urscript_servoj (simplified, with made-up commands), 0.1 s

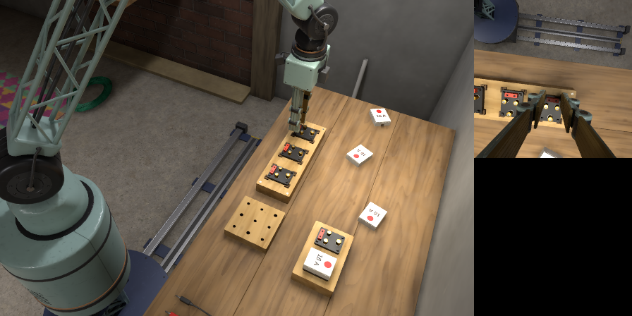R joints 38 32 107 0 41 -128, 603 -441 81, 0 0 -100, 100 0 0, 34. Torso joints 50. Base. Camera -238 -691 886, 58 32 -75, 48 -88 0
servoj([0.6554, 0.5562, 1.8752, 0.0000, 0.7071, -2.2261])
rq_move(205)
set_torso([0.050])
set_base([0.000, 0.000, 0.0000])

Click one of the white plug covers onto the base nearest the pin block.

servoj([0.6912, 0.5426, 1.8527, -0.0007, 0.7430, -2.1251])
